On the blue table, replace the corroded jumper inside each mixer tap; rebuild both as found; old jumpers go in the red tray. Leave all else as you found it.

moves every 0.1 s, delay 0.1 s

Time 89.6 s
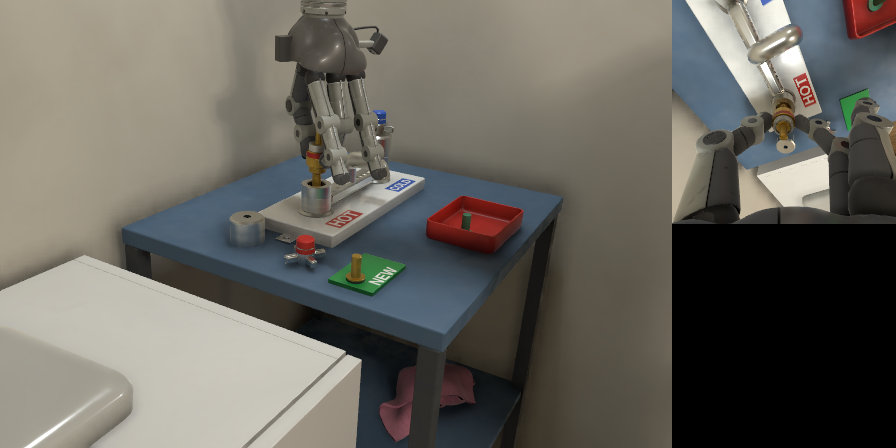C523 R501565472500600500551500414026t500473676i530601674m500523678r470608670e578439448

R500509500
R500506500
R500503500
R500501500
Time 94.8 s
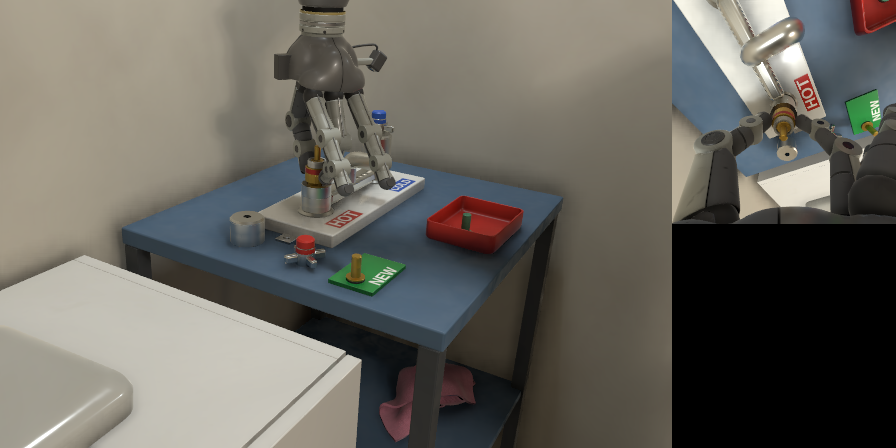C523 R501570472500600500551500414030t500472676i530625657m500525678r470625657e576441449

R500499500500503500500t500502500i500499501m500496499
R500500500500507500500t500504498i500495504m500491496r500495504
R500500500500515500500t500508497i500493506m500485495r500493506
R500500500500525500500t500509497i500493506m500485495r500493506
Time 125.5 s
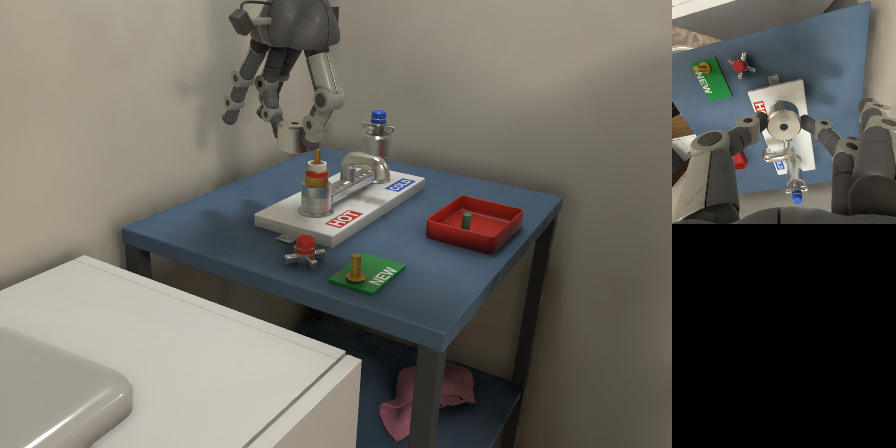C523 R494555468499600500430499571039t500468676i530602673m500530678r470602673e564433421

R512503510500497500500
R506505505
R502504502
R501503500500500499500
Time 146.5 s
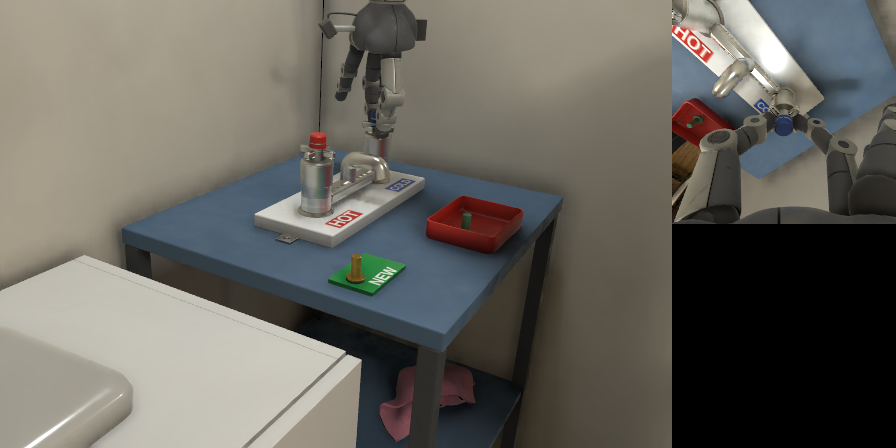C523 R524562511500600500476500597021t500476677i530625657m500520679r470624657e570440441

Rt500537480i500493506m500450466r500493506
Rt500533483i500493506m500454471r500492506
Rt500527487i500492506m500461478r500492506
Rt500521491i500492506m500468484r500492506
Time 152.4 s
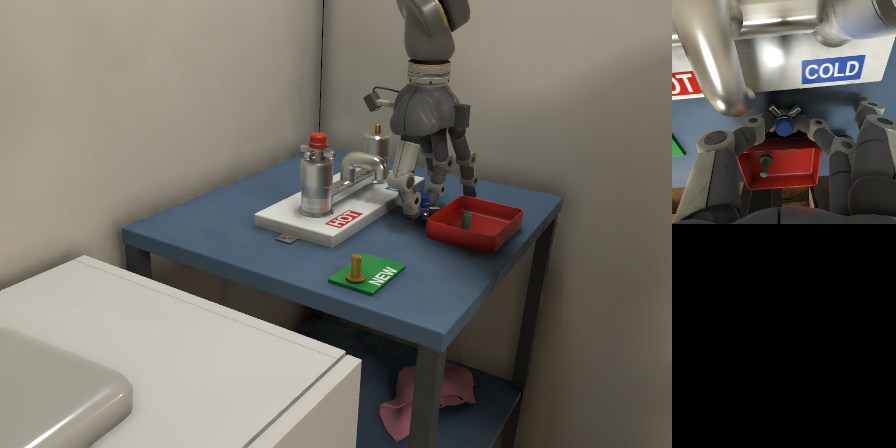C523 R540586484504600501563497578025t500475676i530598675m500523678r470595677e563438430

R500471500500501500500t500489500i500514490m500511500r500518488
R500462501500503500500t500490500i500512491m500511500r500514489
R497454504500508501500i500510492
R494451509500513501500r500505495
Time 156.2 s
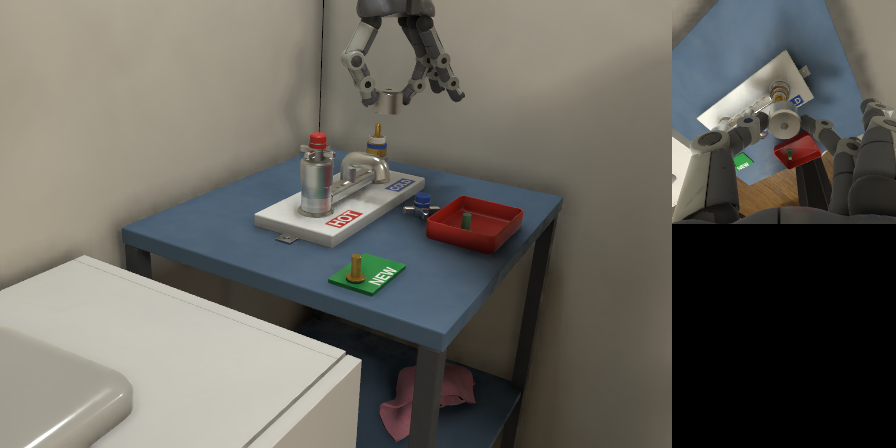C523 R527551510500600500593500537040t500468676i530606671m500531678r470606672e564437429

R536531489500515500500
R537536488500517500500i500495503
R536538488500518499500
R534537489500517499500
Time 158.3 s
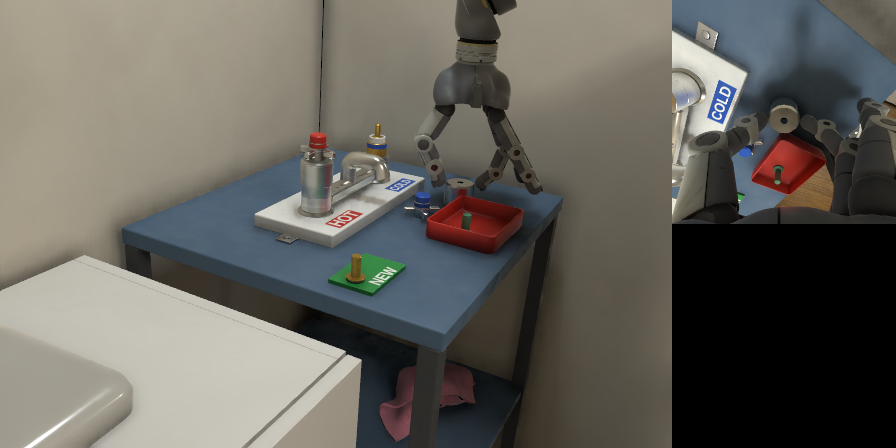C523 R557579499500600500600500492044t500465676i530610668m500533677r470612667e565439433

R489465503500508500500t500501500i500509493m500499501r500509492
R481469505500514500500
R475475508499517499500
R471479509499517499500i500502498
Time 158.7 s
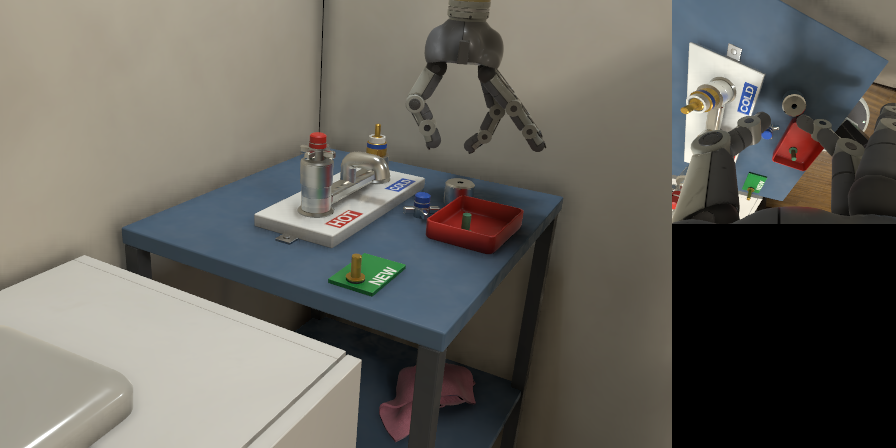C523 R551564501500600501597501477036t500469675i530624658m500529678r470623658e566433425

R469483510500517500500
R468485510500518500500
R467488510500518500500i500502498
R467492510500516500500i500503497
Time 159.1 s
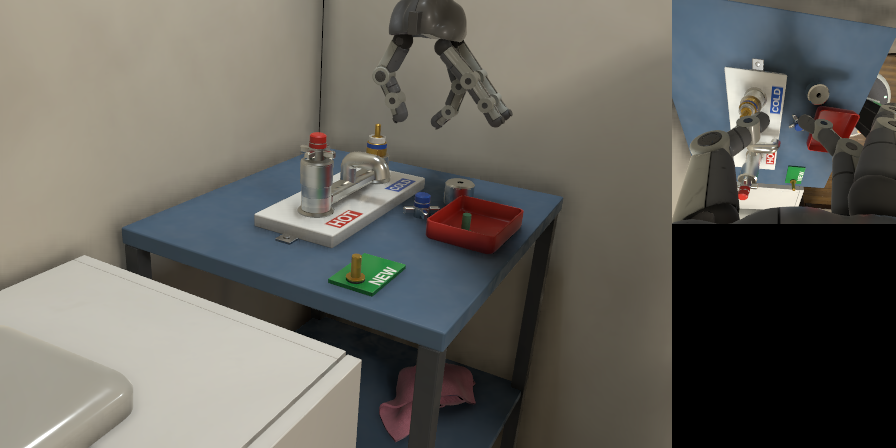C523 R537557506500600500587500451039t500468675i530622659m500530678r470625657e559438423

R469499509500514501500
R474505509500511501500
R484516506500506500500
R493526503i500504496
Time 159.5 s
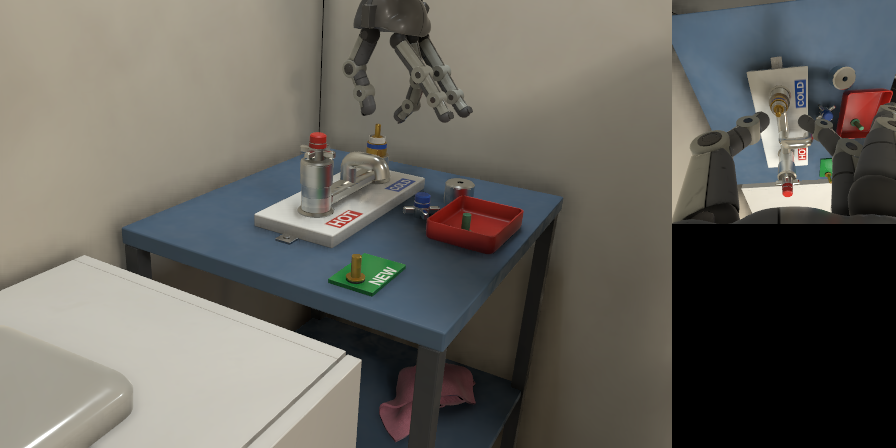C523 R526556510500600500577500436039t500468675i530622659m500530678r470625657e552446424

R498527501501500501500
R500522500
R501516499
R501511500
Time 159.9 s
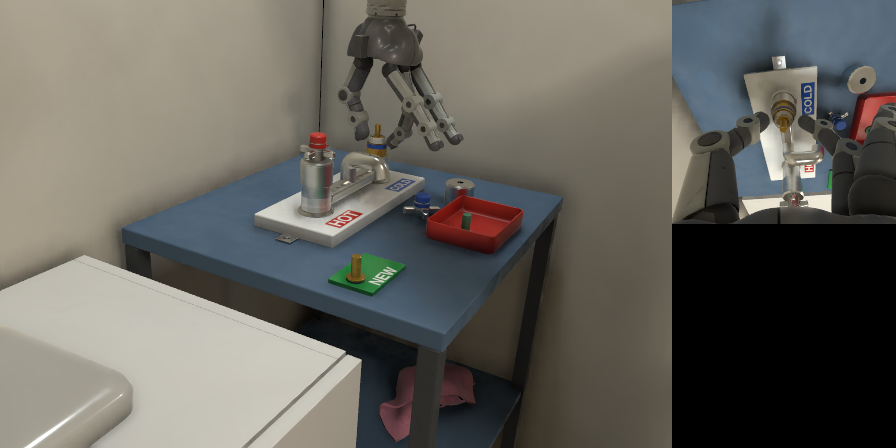C523 R524568511500600500576500435039t500468675i530622659m500530678r470625657e549452427

R501507500
R500504500
hold
hold
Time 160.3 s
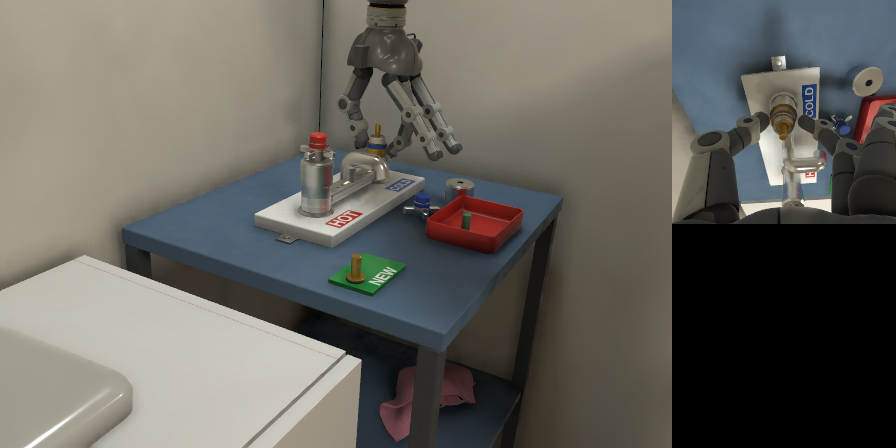C523 R524571511500600500576500435039t500468675i530622659m500530678r470625657e548454427

R501500500
hold
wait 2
R500500500500501500500t500504500i500503498m500495500
hold
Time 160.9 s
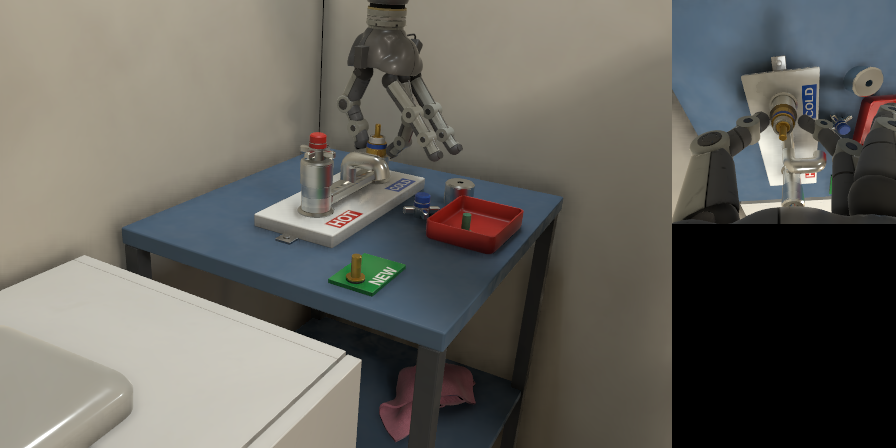C523 R524571511500600500576500435039t500468675i530622659m500530678r470625657e548454427

R500500500500499500500t500504500m500495500
R500500500500498500500t500504500m500495500
R500500500500497500500t500504500m500495500
R500500500500494500500t500499500m500499500
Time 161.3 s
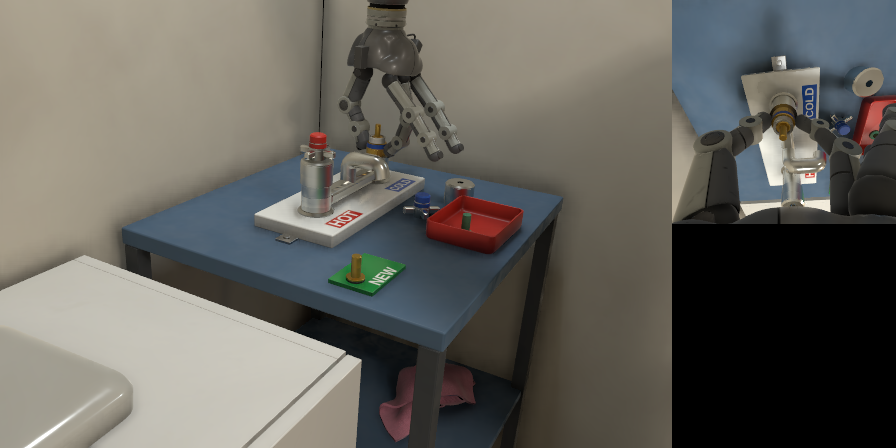C523 R524571511500600500576500435030t500472676i530624657m500525678r470625657e548454427

R501500500500484500500t500507498i500497502m500488496r500497503
R501500500500473500500t500516495i500493506m500475490r500494505
R500499501500461500500t500523491i500492506m500466484r500493506
R499499500500451500500i500492506m500468485r500492506
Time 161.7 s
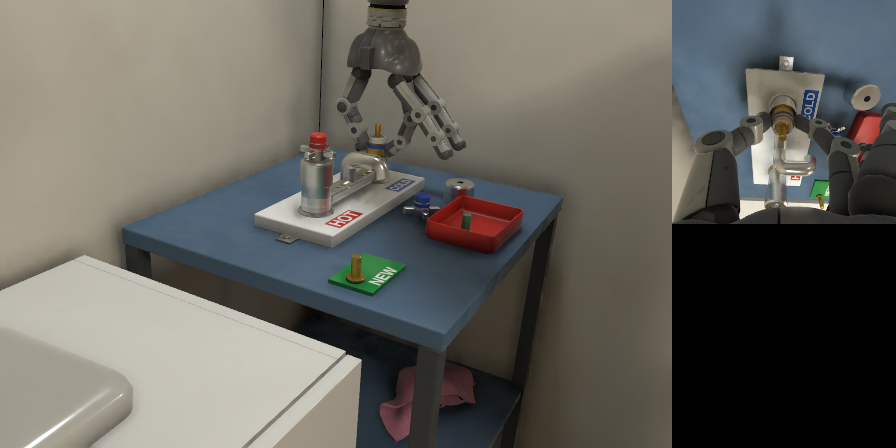C523 R525571511500600500590500456026t500472676i530622659m500522678r470622659e550452429

R500499500500446500500t500523491i500492506m500467485r500492506
R500499500500445500500i500492505r500492506
R500499499500445500500i500492505r500492505
R500499499500446500500i500492505r500492505
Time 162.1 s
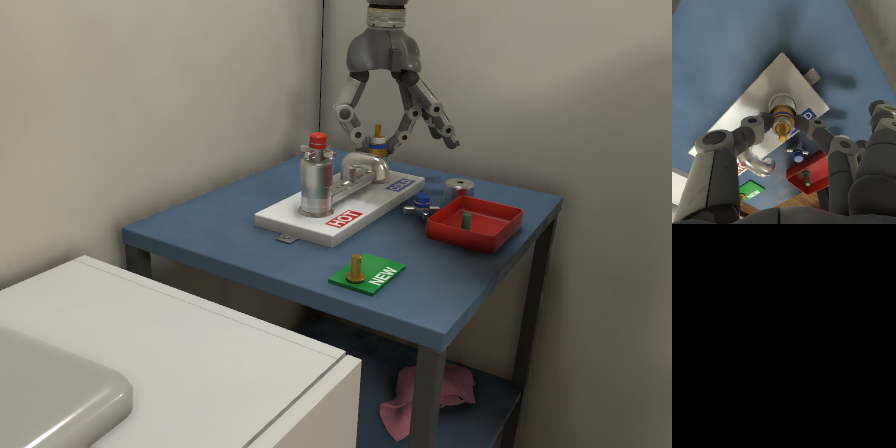C523 R524571511500600500598500522024t500474675i530613666m500521677r470614665e557448435

R500499499499446500500i500492504r500492505
R500499499499446500500i500493504r500492505
R501499499499446501500i500493504r500492505
R501499499500446501500r500493504
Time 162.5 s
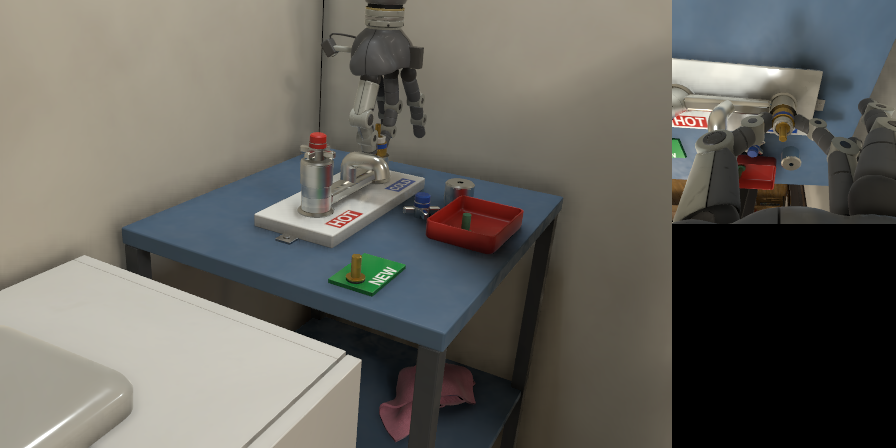C523 R524571511501600500540499592024t500474675i530602672m500521678r470603672e564445440

R501499499500446500500i500494503
R501499499499446500500
R501499499499446500500
R501499499500446500500
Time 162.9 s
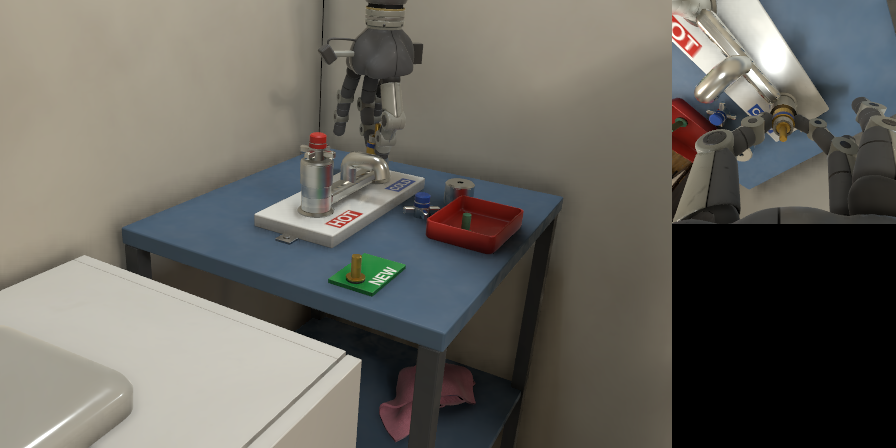C523 R524571511500600501469499595024t500474675i530597675m500522678r470597676e571443446

R501499499500446500500
R501499500499447499500
R501499500499450499500
R501499500500456500500
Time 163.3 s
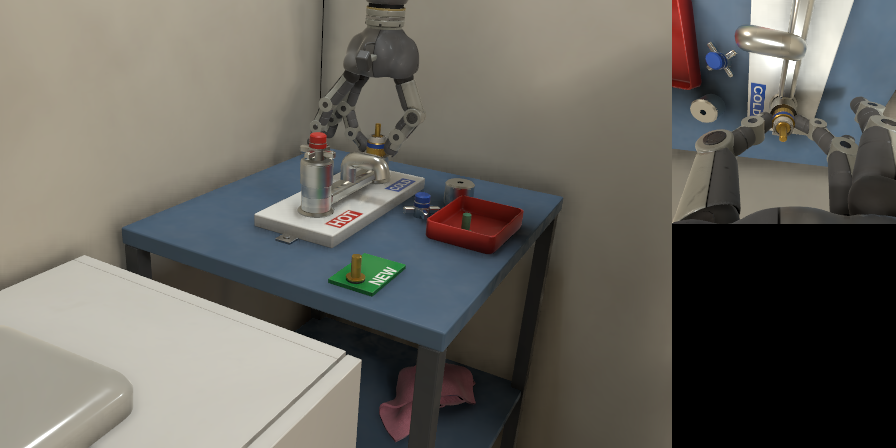C523 R524571511500600501409499541024t500474675i530595676m500522678r470597676e577443451

R501499500500466500500
R501499500500477500500t500517494m500474490
R501499500500489500500t500506498m500491497
R500499500500498499500t500499500m500501500
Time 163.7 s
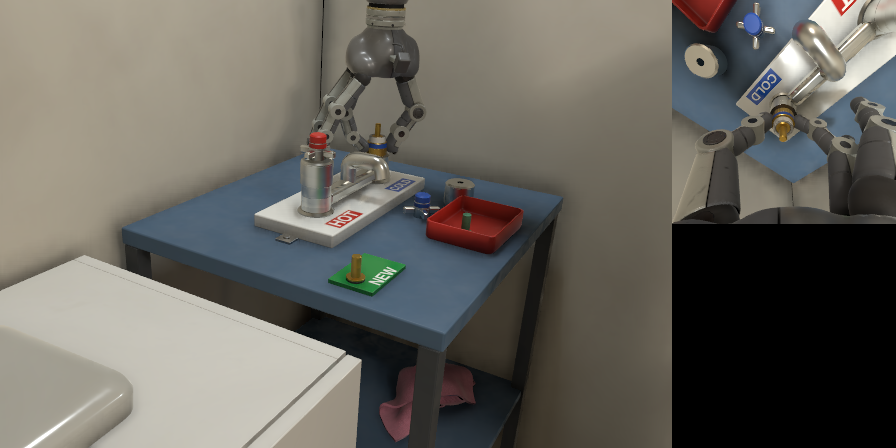C523 R524571511499600500402499479024t500474675i530595676m500522678r470597676e581443454

R500499500500502499500t500498500m500502500
R500500500500503500500t500496500m500502500
R500500500500504500500t500496500m500503500
R500500500500506500500t500495500i500514493m500506500r500513492
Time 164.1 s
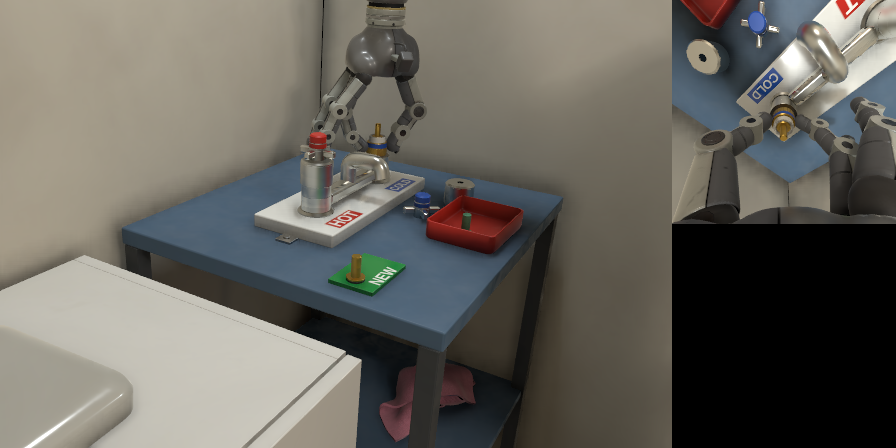C523 R524571511500600500402500479030t500472676i530595676m500525678r470597676e581443454

R500500500500515500500t500498500i500517491r500517490
R500500500500526500500t500499500i500520488m500503500r500516490
R500500500500539500500i500516489r500516489
R500500500500550500500i500513490r500512491
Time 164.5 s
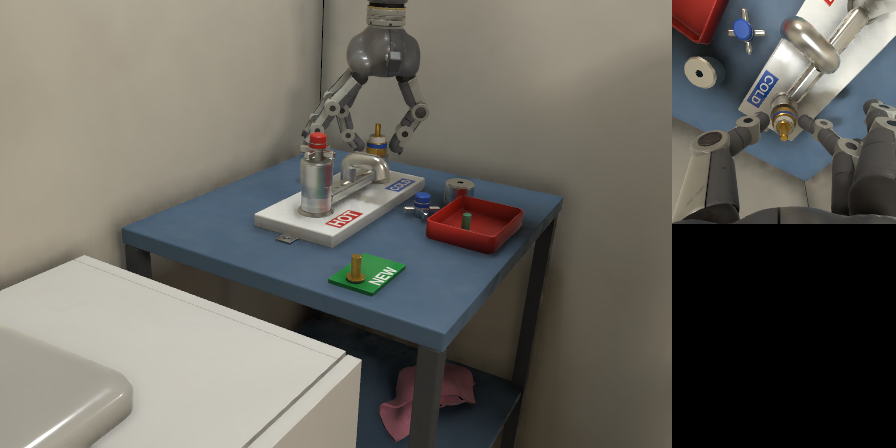C523 R524571511500600500400500496039t500468676i530608669m500530678r470610669e579443453

R500500500500554500500r500508493
R500499500500554500500i500504496r500504496
R501499500500554500500i500502498
R501500500500554500500
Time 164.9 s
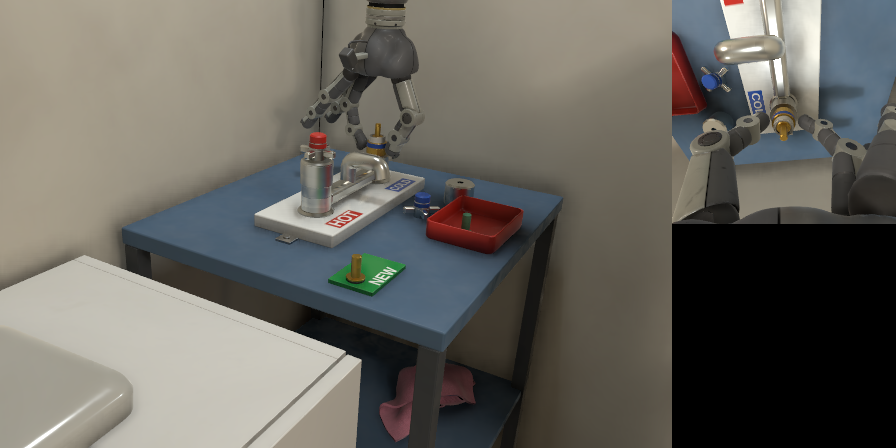C523 R524571511500600500431500573039t500468676i530623658m500530678r470623658e573443448

R500501500500553500500
R500500500500553500500
R500500500500554500500
R500500500500554500500
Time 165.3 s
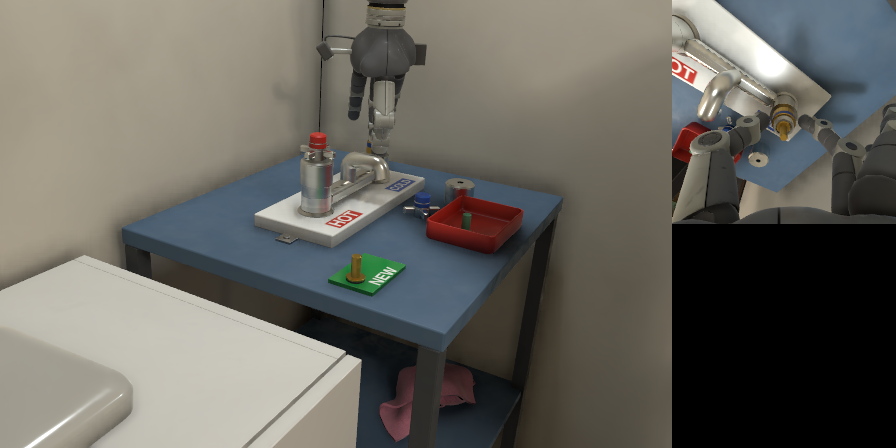C523 R524571511500600500507500600039t500468676i530624657m500530678r470625657e567444443

R500500500500554500500
R500500500500553500500
R501500499500553500500
R501500499500554500500
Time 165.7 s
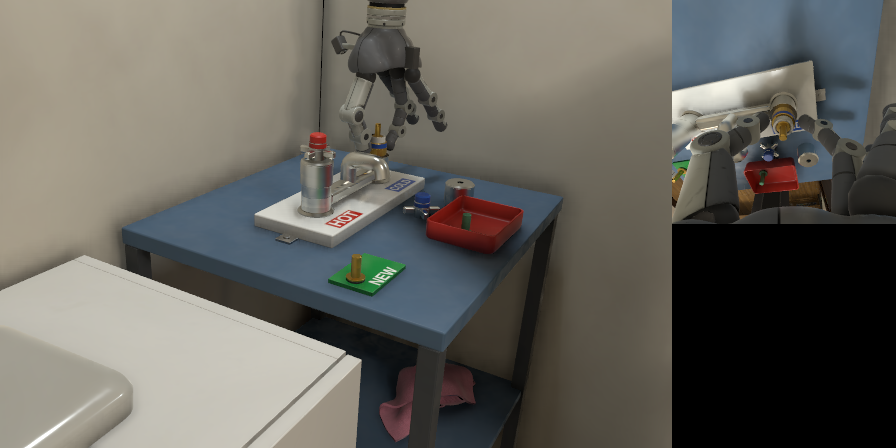C523 R524571511500600500578500562039t500468676i530624657m500530678r470625657e560446437

R500500500500554500500
R500500500500553500500
R500500500500549500500
R500500499500544499500
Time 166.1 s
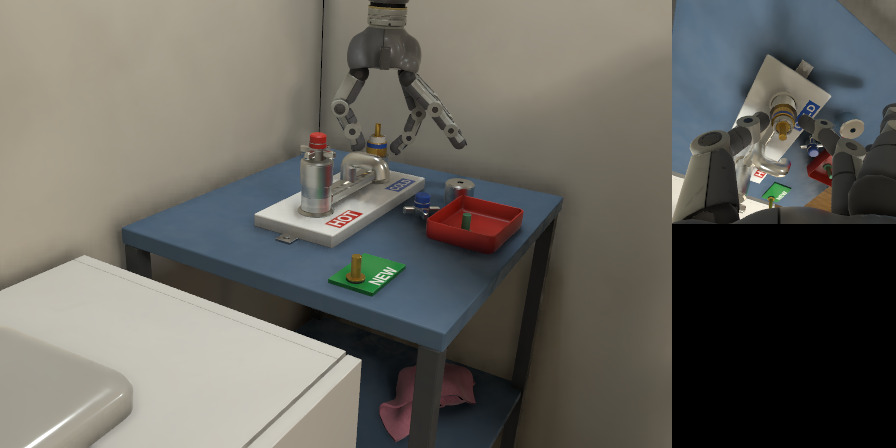C523 R524571511500600500600500494039t500468676i530624657m500530678r470625657e553450431

R500500500500533499500
R500501500500522500500
R501500500500511500500
R500500500500503500500
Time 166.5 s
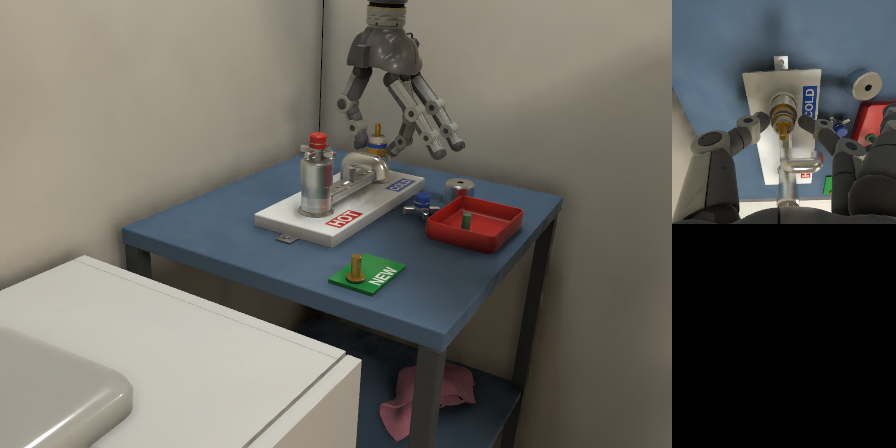C523 R524571511500600500580500439039t500468676i530624657m500530678r470625657e548454428

hold
hold
hold
hold
Rt500504500m500495500
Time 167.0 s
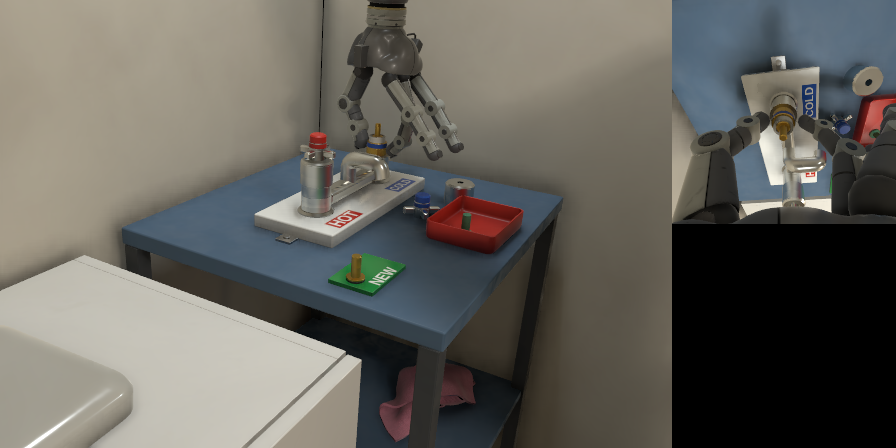C523 R524571511500600500576500435039t500468676i530624657m500530678r470625657e548454427

R501500500500499500500
R501500500500498500500t500504500m500494500
R500500500500498500500t500504500m500494500
R500500500500497500500t500499500m500494500
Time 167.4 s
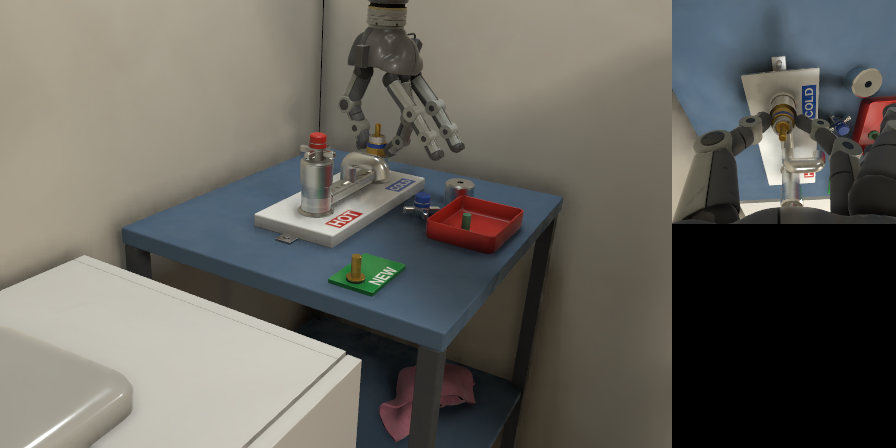C523 R524571511500600500577500436031t500471676i530624657m500526678r470625657e548454427

R500500500500494500500t500501500m500498499
R500500500500485500500t500504499i500498502m500494497r500498502
R500500500500473500500t500508498i500494505m500489496r500493506
R500499500500460500500t500510497i500493506m500485495r500493506
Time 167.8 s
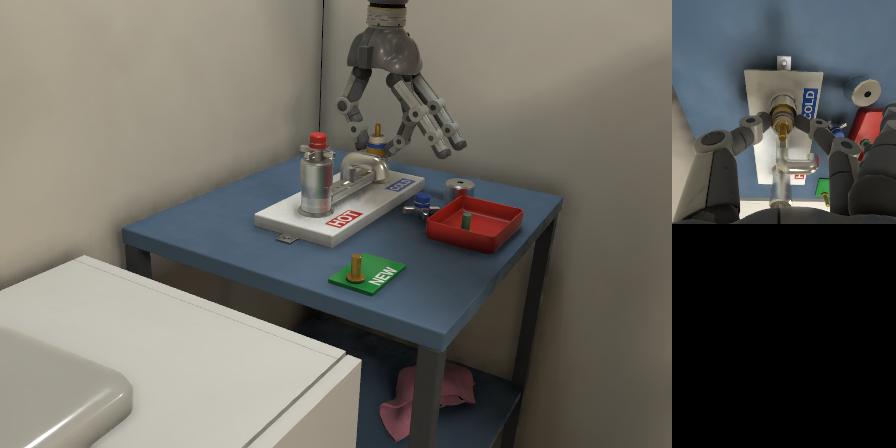C523 R524571511500600500584500446029t500471676i530624657m500523678r470624657e549453428

R500499500500451500500i500492506r500492506
R500499500500447500500t500510497i500492506r500492506
R500499500500446500500i500492506r500492506
R500499500500447500500i500492505r500492505
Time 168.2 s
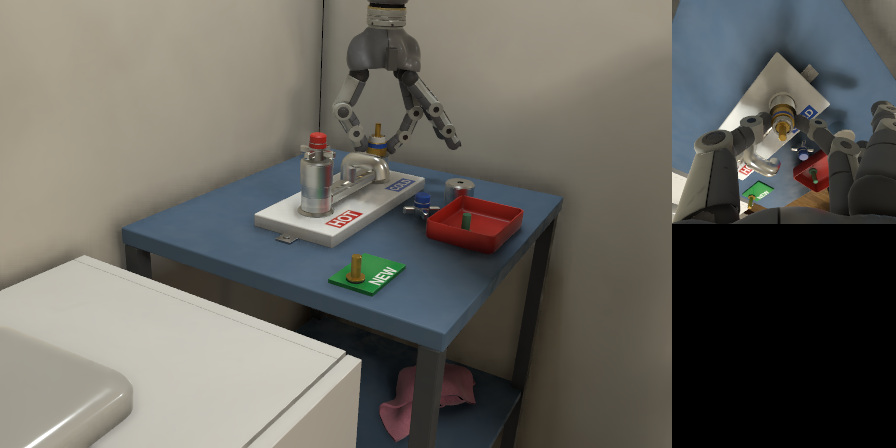C523 R524571511500600500597500523027t500472676i530614665m500522678r470614665e555449433

R500499500500447500500i500492505r500492505
R500499500500446500500i500492505r500492505
R500499500500446500500i500492505r500492505
R500499500499446500500i500492504r500492505
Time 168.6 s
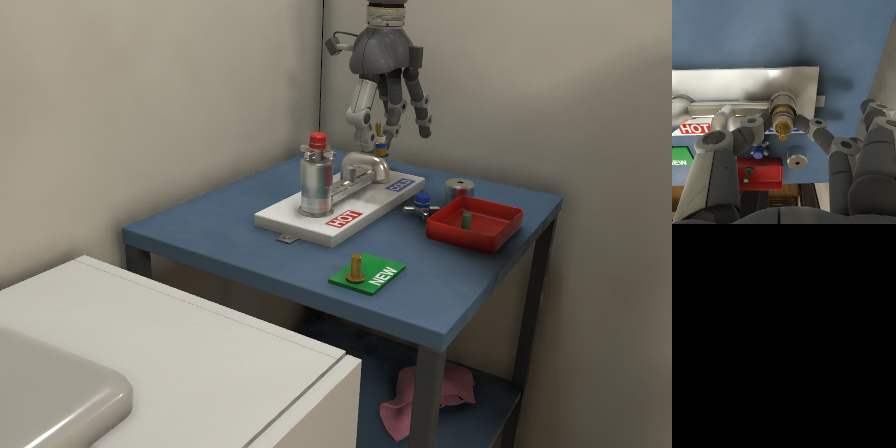C523 R524571511500600501549499587026t500473676i530605671m500523678r470605671e562445439

R500499499499446500500i500493503r500494503
R500499499500447500500
R501499499500447500500i500496502m500485495
R500499499499446500500r500498501
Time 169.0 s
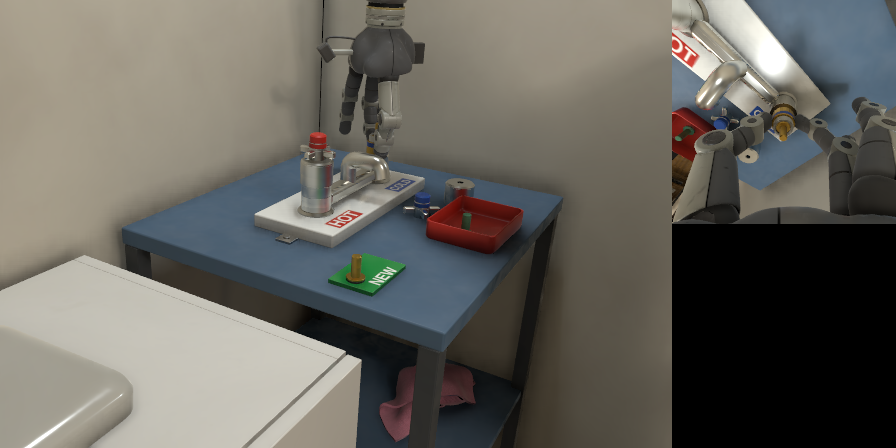C523 R524571511500600501470499595026t500473676i530597675m500523678r470597675e569443444

R500499500499446500500
R501499499500447500500
R501499499500447500500
R501499499500450500500
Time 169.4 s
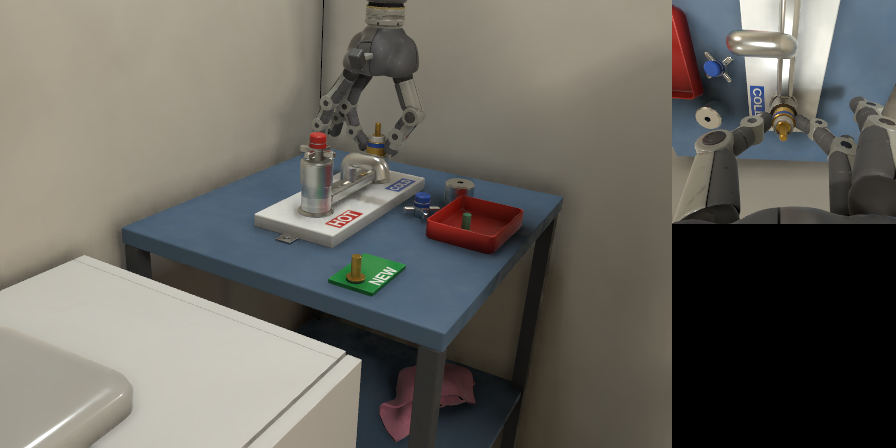C523 R524570511500600501409500542026t500473676i530594676m500523678r470596676e575443450

R501499500500456500500
R501499500500467500500
R501499500500478500500t500507498m500488496r500499500
R501499500500489500500t500502499m500496499
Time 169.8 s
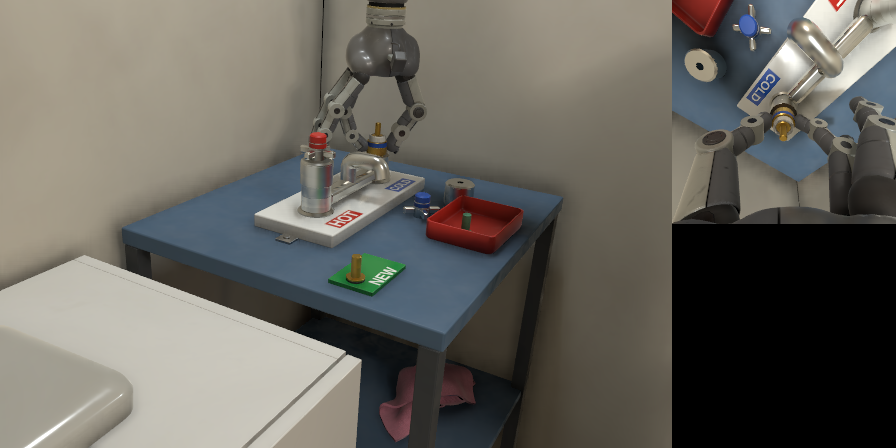C523 R524570511500600501401500488026t500473676i530594677m500523678r470596676e581443454

R501499500500499499500t500499500m500501500r500501500
R500499500500503499500t500498500m500502500r500501500
R500500500500506500500t500496500m500502500
R500500500500516500500t500495500m500503500
